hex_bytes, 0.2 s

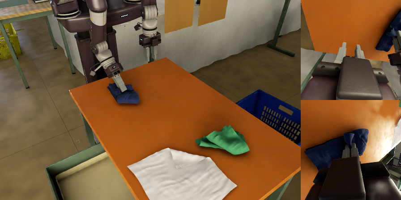R -150 645 910, 44 80 -40, 39 -58 -72, 7. L -16 558 1054, 0 100 0, -84 0 -54, 30. Base. Camera 1481, -2 62 79, 100 3 0

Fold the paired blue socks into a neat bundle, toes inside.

7FA7F9805800800800C3D800800800800800800AF0800800800
